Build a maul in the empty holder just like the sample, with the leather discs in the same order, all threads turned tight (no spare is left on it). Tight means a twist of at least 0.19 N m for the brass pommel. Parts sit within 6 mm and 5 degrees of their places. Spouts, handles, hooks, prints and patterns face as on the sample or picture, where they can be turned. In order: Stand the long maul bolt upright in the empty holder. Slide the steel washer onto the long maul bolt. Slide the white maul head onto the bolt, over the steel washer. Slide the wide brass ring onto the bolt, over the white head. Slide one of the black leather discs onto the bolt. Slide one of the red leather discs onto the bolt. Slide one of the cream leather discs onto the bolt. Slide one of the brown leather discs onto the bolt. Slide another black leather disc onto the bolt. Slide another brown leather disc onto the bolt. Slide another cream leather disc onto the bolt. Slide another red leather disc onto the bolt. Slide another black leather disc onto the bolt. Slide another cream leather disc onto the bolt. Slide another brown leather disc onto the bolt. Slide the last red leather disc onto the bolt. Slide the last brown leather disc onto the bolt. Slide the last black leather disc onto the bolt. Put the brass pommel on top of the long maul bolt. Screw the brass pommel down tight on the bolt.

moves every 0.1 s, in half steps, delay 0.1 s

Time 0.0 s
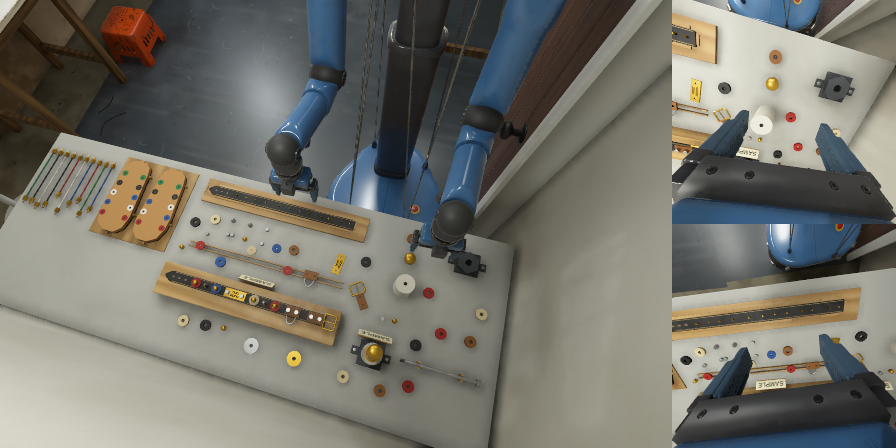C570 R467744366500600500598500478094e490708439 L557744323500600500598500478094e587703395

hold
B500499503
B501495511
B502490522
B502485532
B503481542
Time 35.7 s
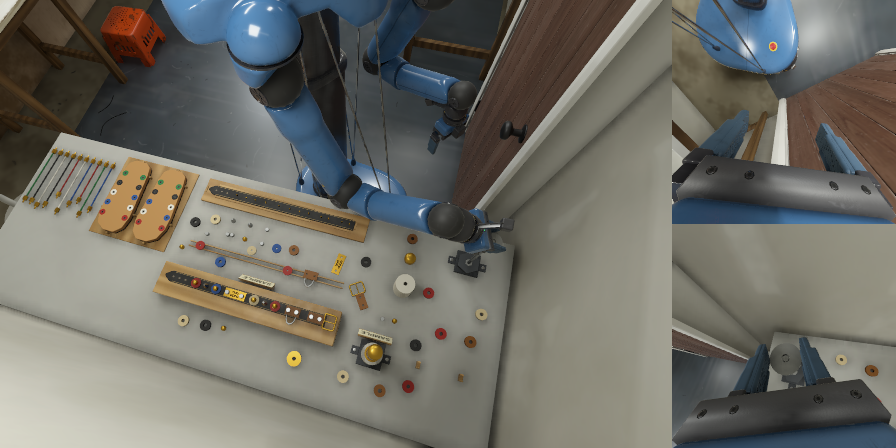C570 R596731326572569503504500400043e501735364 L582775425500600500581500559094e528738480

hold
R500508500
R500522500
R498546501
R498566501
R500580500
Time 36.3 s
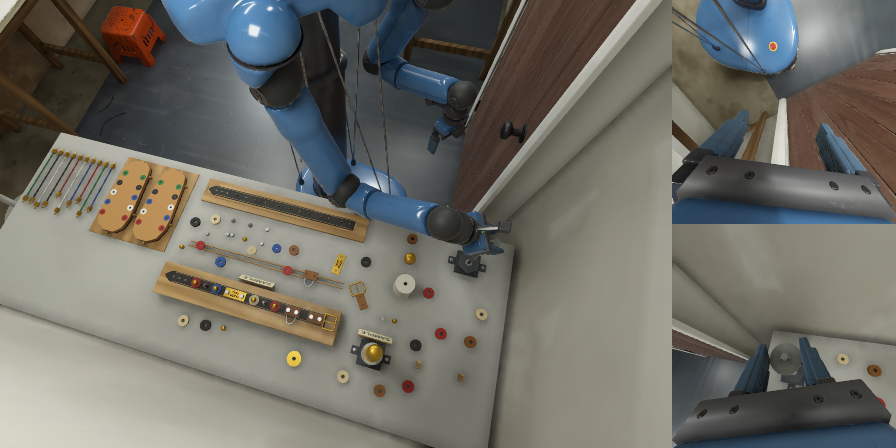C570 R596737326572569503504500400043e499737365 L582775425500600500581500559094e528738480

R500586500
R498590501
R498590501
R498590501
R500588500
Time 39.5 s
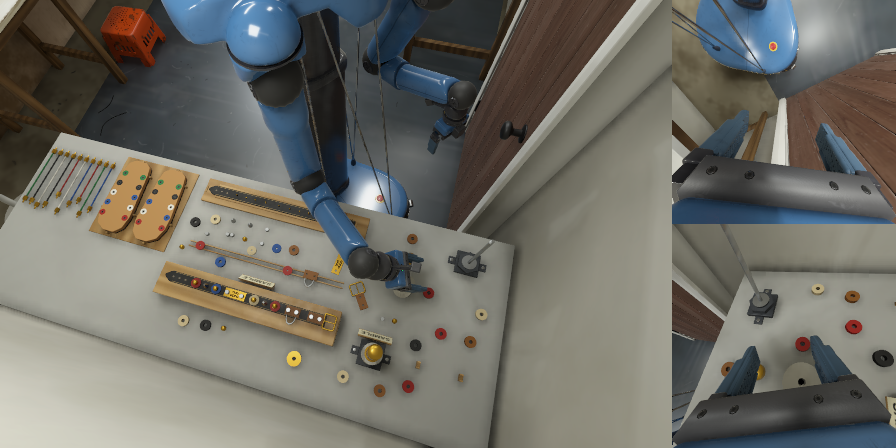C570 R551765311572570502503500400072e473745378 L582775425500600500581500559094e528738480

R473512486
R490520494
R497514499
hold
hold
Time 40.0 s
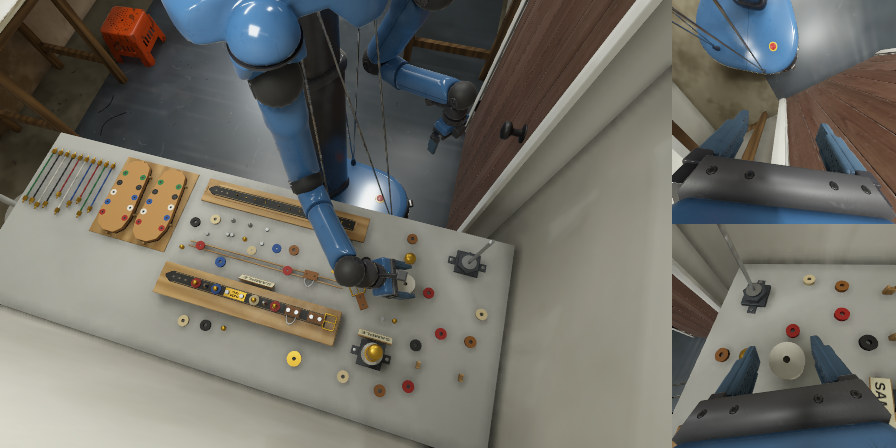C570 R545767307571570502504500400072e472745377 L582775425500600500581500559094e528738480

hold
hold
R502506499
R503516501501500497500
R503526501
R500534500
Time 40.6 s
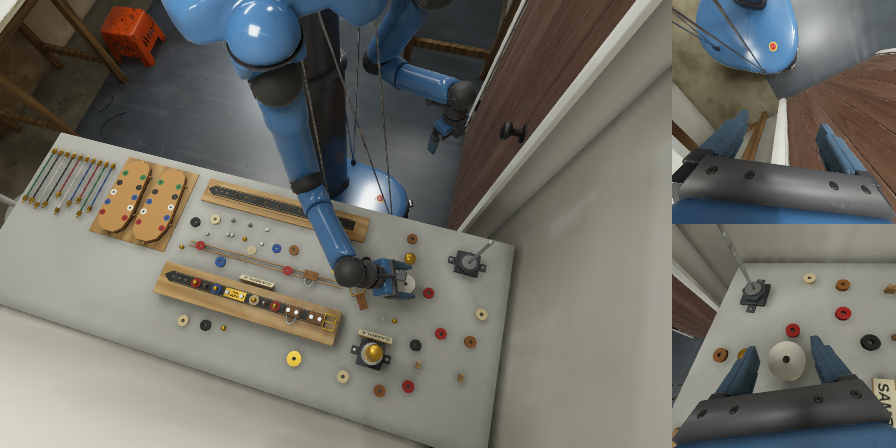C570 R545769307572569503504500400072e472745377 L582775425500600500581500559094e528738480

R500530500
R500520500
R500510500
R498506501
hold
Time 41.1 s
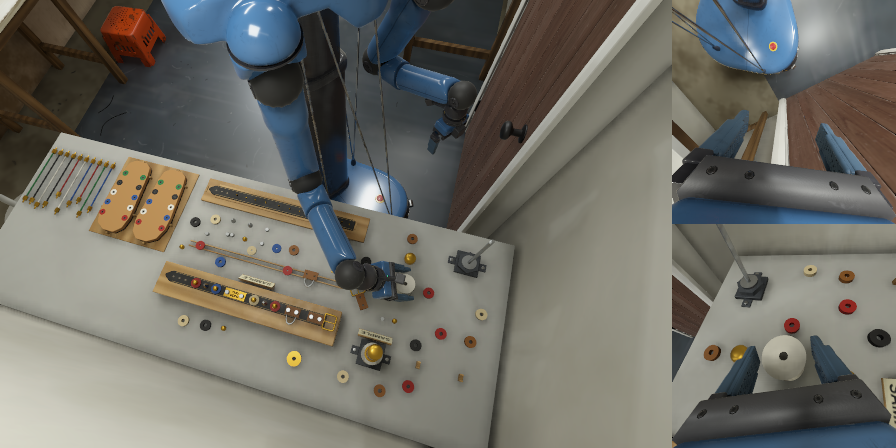C570 R545775307572569503504500400072e472745378 L582775425500600500581500559094e528738480

R500500500
R500498500500500500474
hold
R500500500
hold
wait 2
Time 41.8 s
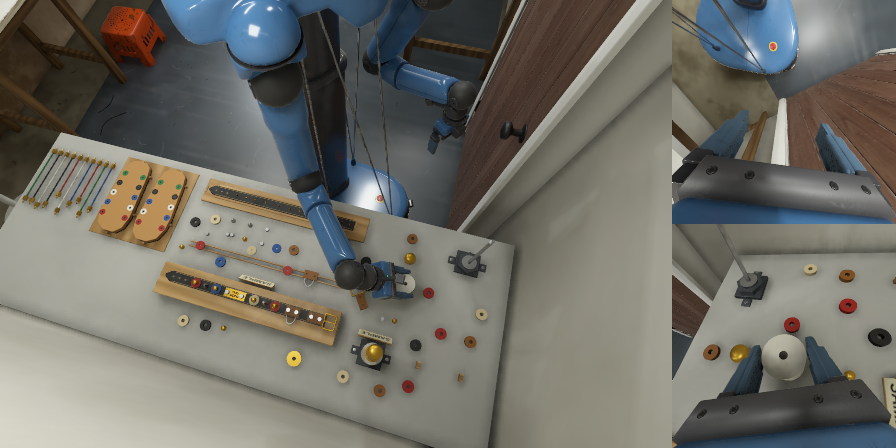C570 R545775307572569503504500400055e472745379 L582775425500600500581500559094e528738480

hold
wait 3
R500486500
R503470501
R516446506
R532426511
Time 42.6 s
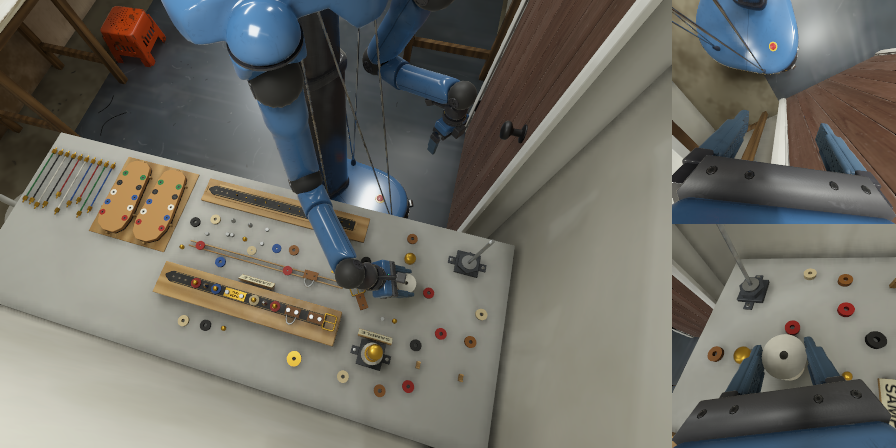C570 R546771307572569503503500400055e472745378 L582775425500600500581500559094e528738480

R548416517
R561416520
R567418523
R569416524
R567416523500500500500
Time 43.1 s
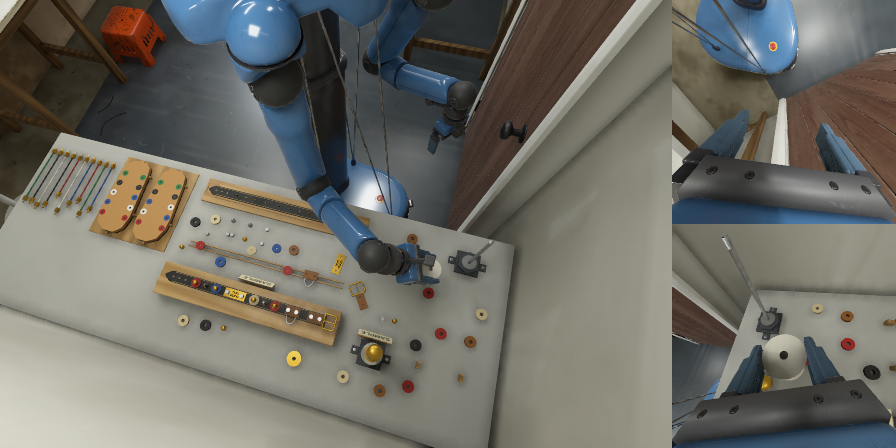C570 R561749313572569502503500400055e478744372 L582775425500600500581500559094e528738480

R564414522
R562414523
R562414523500498500500
R564416522
R567420523
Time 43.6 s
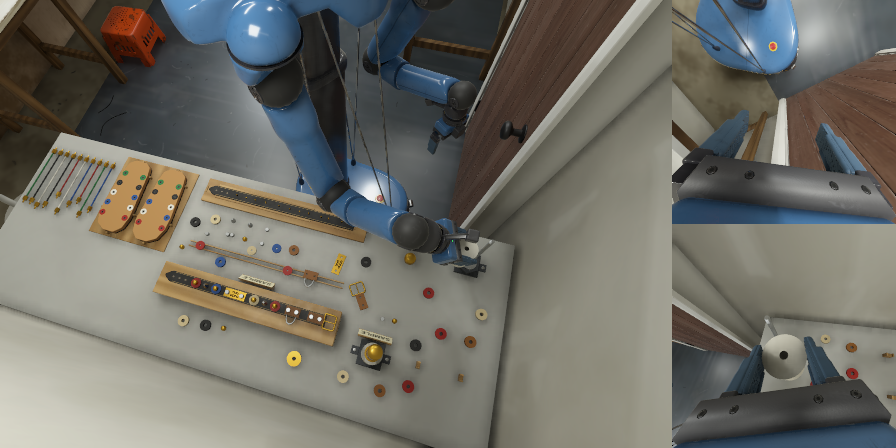C570 R578726319571570503504500400055e493738362 L582775425500600500581500559094e528738480

R569428523
R566442522
R551472518
R533502513
R514518506
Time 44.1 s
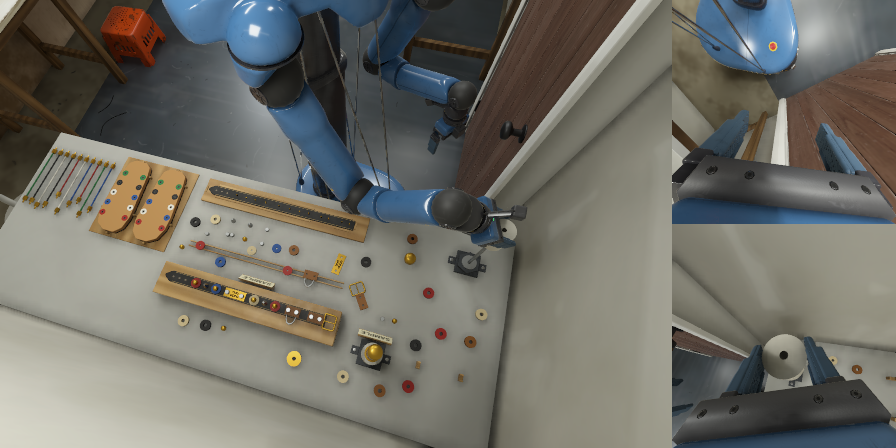C570 R595712325571570503504500400055e509729357 L582775425500600500581500559094e528738480

R504520503
R498512501
hold
hold
hold
hold
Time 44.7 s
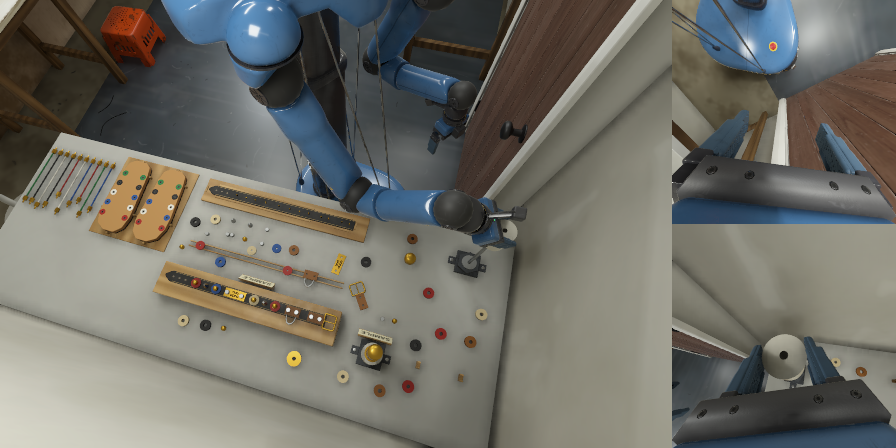C570 R596716326572570503504500400055e508730359 L582775425500600500581500559094e528738480

R499498498
R499500498
R497504499499502498500
R498506501
R499506503500500500500
R500506500
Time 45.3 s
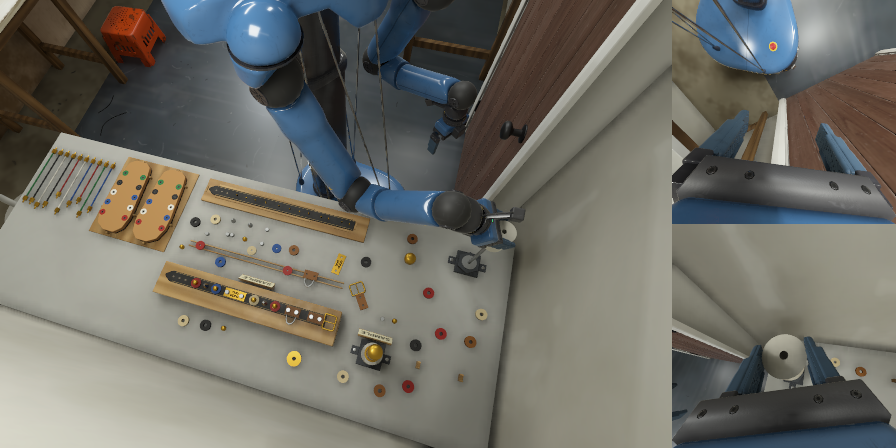C570 R596717325572569502503500400055e507731359 L582775425500600500581500559094e528738480

hold
hold
hold
R500500500
R496496502502500504500
R485494501
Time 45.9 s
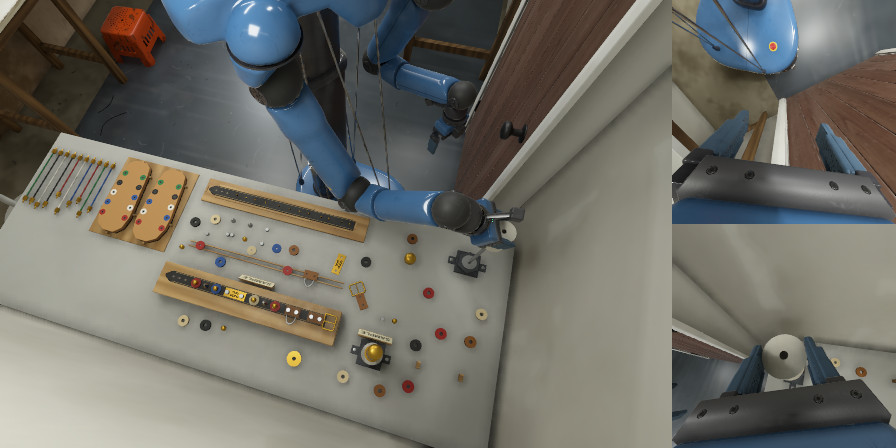C570 R596717325572569502503500400055e507731359 L582775425500600500581500559094e528738480

R471494500
R462496500
R461496501
R460496499
R462498499
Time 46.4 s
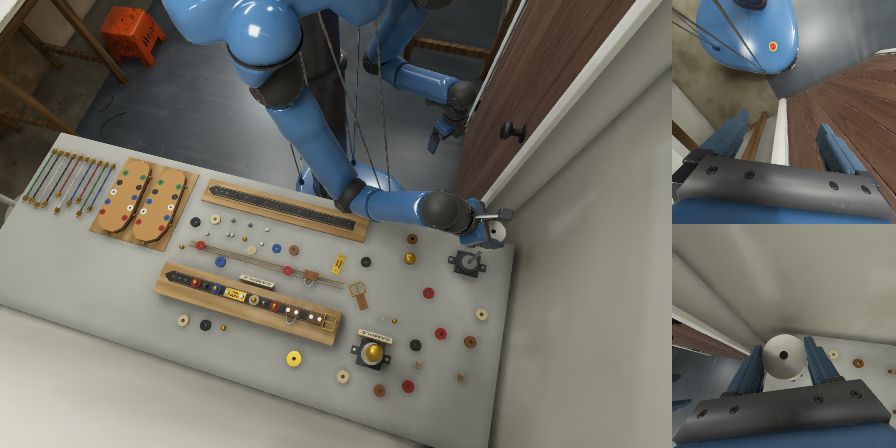C570 R588716325571570503503500400055e504732359 L582775425500600500581500559094e528738480

R462498499
R462498500
R467498500
R476498501
R487498500
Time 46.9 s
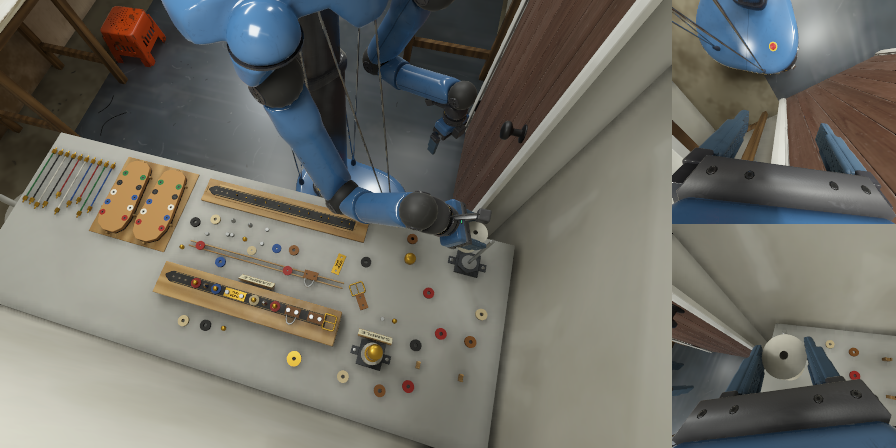C570 R578716325571570503503501400055e498735359 L582775425500600500581500559094e528738480

hold
hold
hold
hold
hold
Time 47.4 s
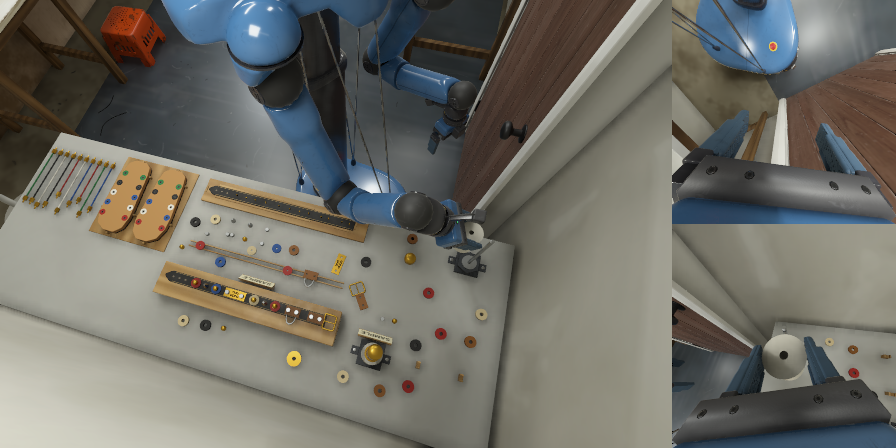C570 R577716325571570503503501400055e498735359 L582775425500600500581500559094e528738480

R510498502
R521498501
R532496502
R541496502
R546496502499500498500
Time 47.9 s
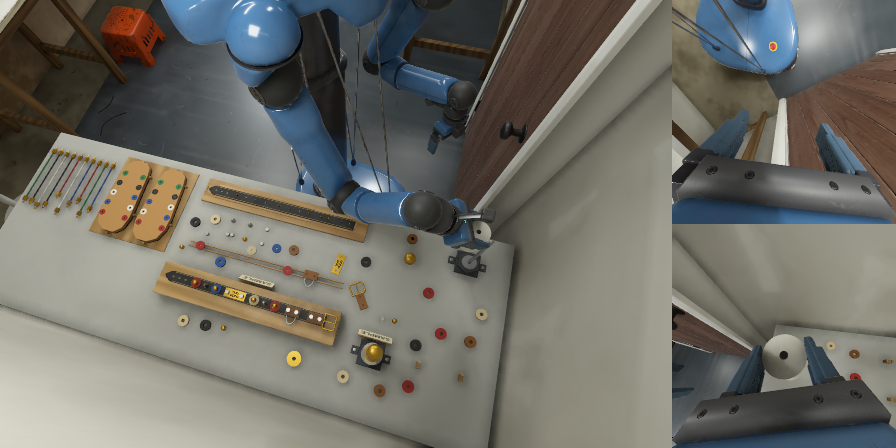C570 R582715325571570503504501400055e500734359 L582775425500600500581500559094e528738480

R545496501
R545496501
R543496502
R532500502
R519504502
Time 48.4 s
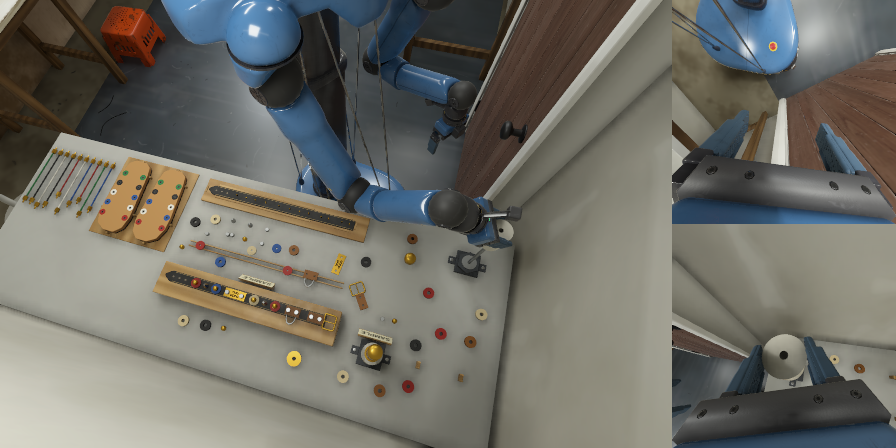C570 R594715326572570503504500400055e507731358 L582775425500600500581500559094e528738480

R507502501
hold
R498500501
R500502500
R500504500
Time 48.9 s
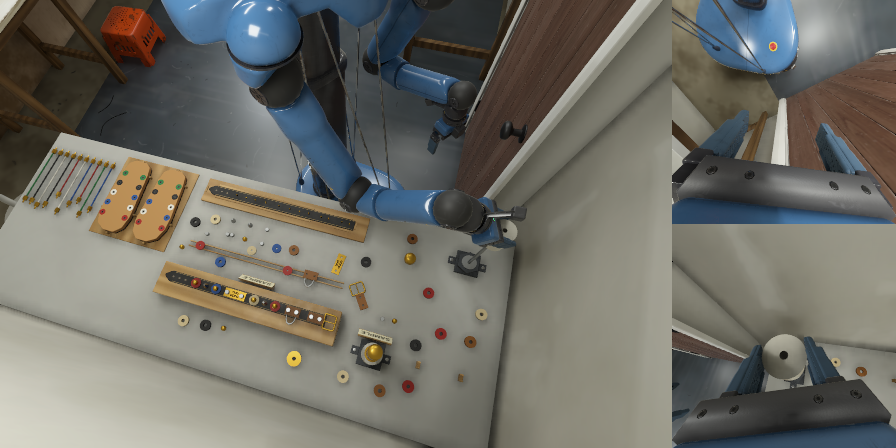C570 R596716326572569503503500400055e508730359 L582775425500600500581500559094e528738480

R498506501
R498506501
R498504501
hold
hold
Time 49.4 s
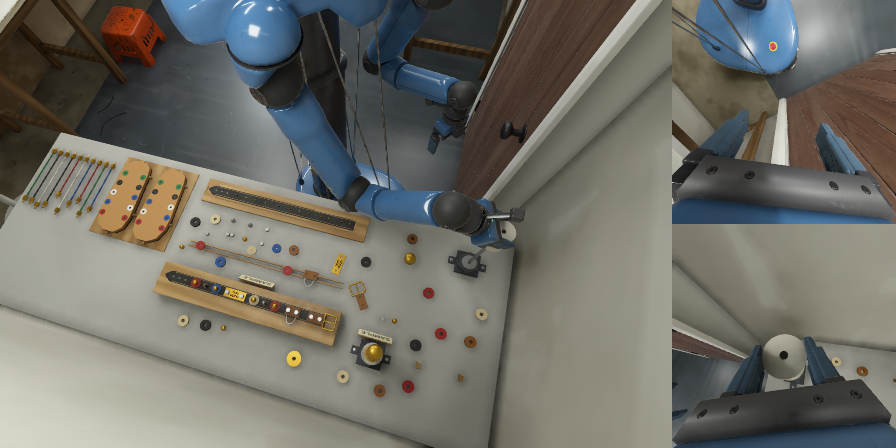C570 R596718326572570503503500400055e507731359 L582775425500600500581500559094e528738480

R500498500
hold
R500500500
R500508500
R498520501
R498542501
R498562501
R500576500
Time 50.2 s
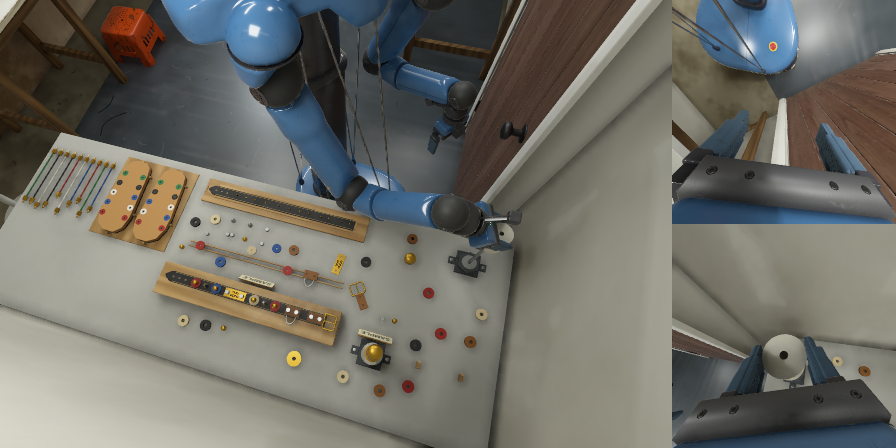C570 R596723326572570503504500400055e505733361 L582775425500600500581500559094e528738480

R500584500
R498588501
R498588501
R500588500
R498586501
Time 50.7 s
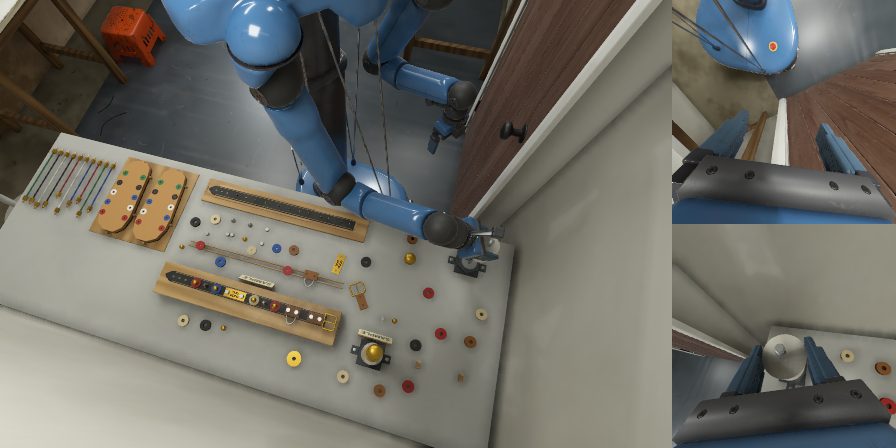C570 R596746326572569503504500400055e496739368 L582775425500600500581500559094e528738480

R498578501497498499500
R498568501
R498548501500500500500
R500528500
R500514500
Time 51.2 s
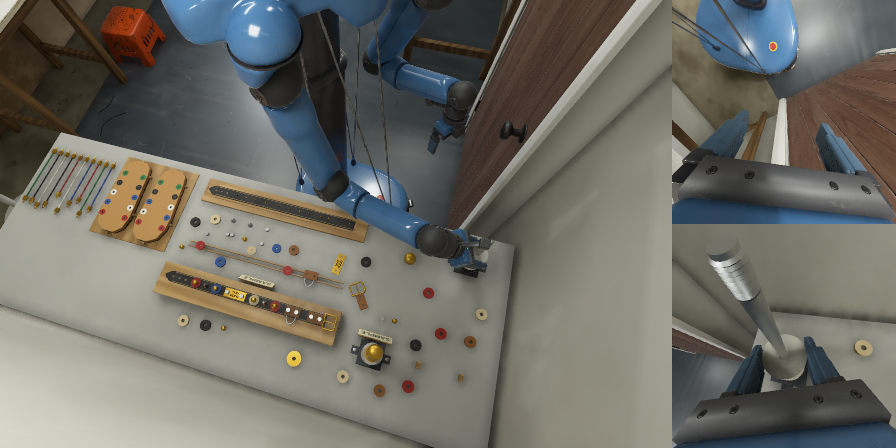C570 R596766326572569503504499400055e491741371 L582775425500600500581500559094e528738480

R500506500500500500510
hold
hold
hold
hold
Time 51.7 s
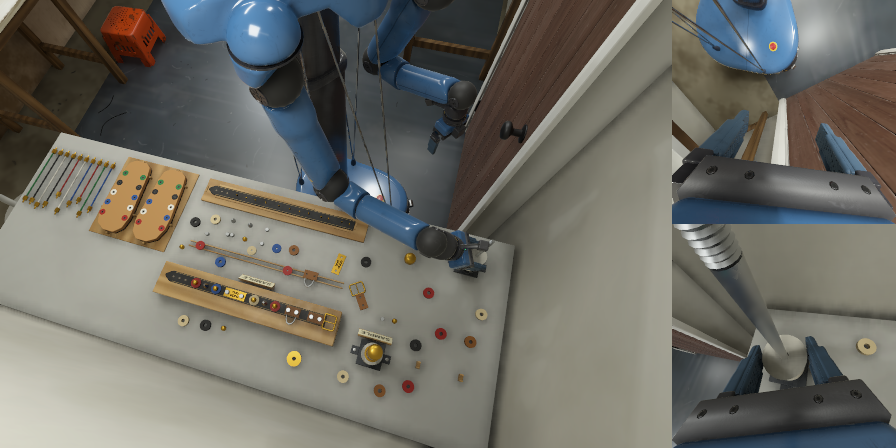C570 R596769326572569503504499400065e491741371 L582775425500600500581500559094e528738480

hold
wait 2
R488494499
R475484499500500500488
R457474498
R441468497501500502500
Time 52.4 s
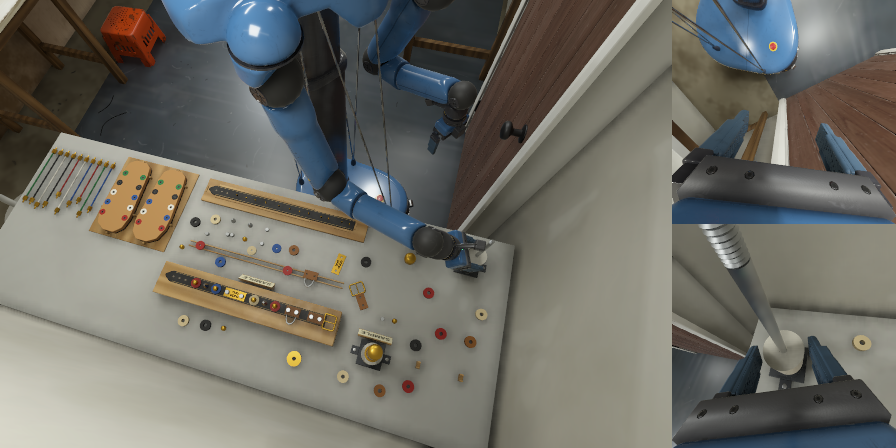C570 R593766325572569503504499400065e489741372 L582775425500600500581500559094e528738480

R423472484
R411482467500500504500
R406494457501500506500
R405502450501500506500
R406508448500500504500
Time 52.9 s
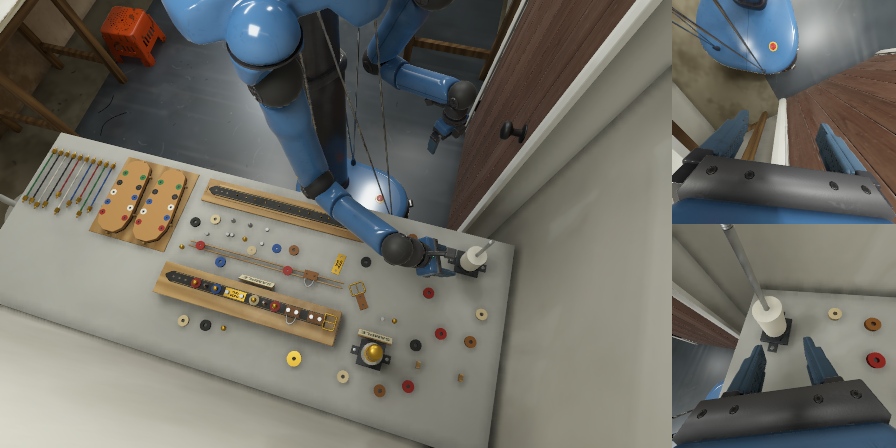C570 R570761317570572503504500400053e481744374 L582775425500600500581500559094e528738480

R405510446500500504500
R405510446500500504500
R405510446500500504500
R405510446500500504500
R405510446498500505500
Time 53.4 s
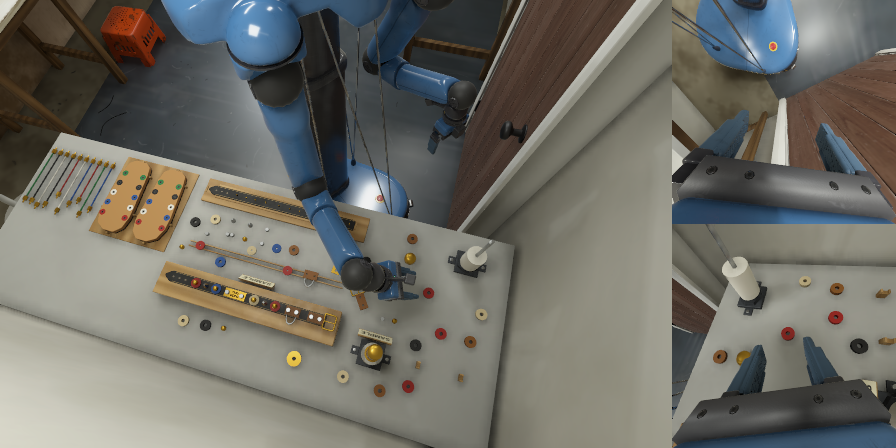C570 R544764302567574503504500400053e475744372 L582775425500600500581500559094e528738480

R406508448498500505500
R404508448501500506500
R403508447
R404510448500500504500
R406510448500500504500
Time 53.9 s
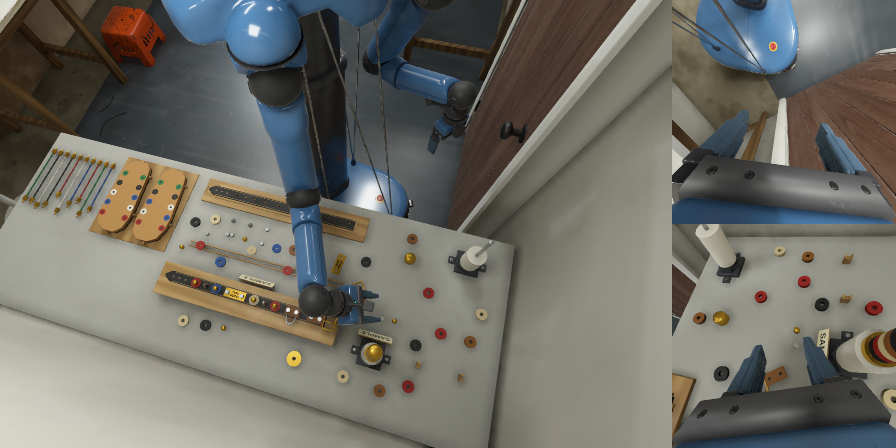C570 R518766287564576503504500400053e471742364 L582775425500600500581500559094e528738480

R406512448500500504500
R406512448500502504500
R404514448499502507500
R404516448
R407520449500500504500
